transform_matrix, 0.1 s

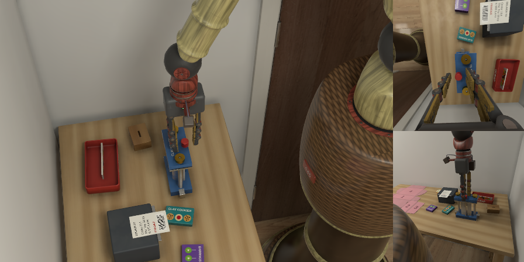R 470 -173 159, 0 0 -100, 99 -14 0, 40. Camera 749 713 1359, -21 -59 -78, -95 32 0
matrix: 0.142 0.990 -0.005 0.470 0.990 -0.142 0.001 -0.173 0.000 -0.005 -1.000 0.159; gripper: 0.040

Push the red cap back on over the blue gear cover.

matrix: 0.142 0.990 -0.006 0.470 0.990 -0.142 0.002 -0.173 0.001 -0.006 -1.000 0.177; gripper: 0.080
